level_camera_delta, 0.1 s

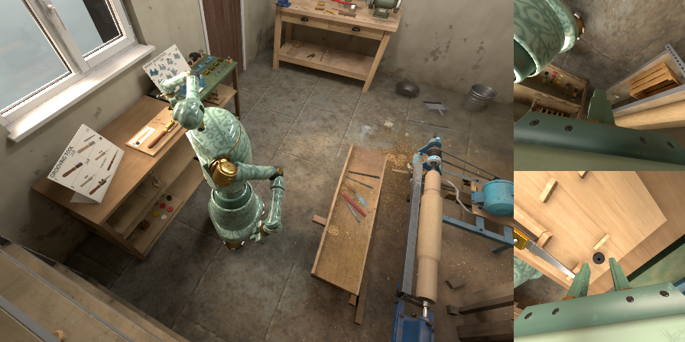R -642 1230 1544, 1 100 0, -52 1 85, 35. L -24 1311 523, -51 86 1, -4 -1 -100, 0. Base. Camera 2059, 0 80 60, 100 0 0

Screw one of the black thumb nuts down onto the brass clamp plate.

R500511500500518500500 L500500500 B500500500
